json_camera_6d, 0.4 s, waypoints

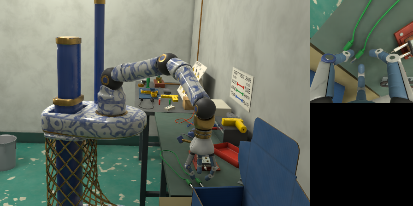R 165 262 1185, -4 97 25, 90 -8 43, 42, tips 0 -28 147, 25 15 146, -25 14 147. Base. Camera 573, 5 -97 -25
{"arm": {"position": [0.165, 0.262, 1.185], "rotation": [-0.432, -0.245, 0.868, 0.901, -0.080, 0.426], "gripper": 0.042, "thumb": [0.000, -0.028, 0.147], "index": [0.025, 0.015, 0.146], "middle": [-0.025, 0.014, 0.147]}, "base": [0.000, 0.000, 0.000]}

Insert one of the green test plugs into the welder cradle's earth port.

{"arm": {"position": [0.163, 0.278, 1.197], "rotation": [-0.431, -0.254, 0.866, 0.901, -0.077, 0.427], "gripper": 0.027, "thumb": [0.000, -0.020, 0.147], "index": [0.019, 0.011, 0.146], "middle": [-0.018, 0.011, 0.147]}, "base": [0.000, 0.000, 0.000]}
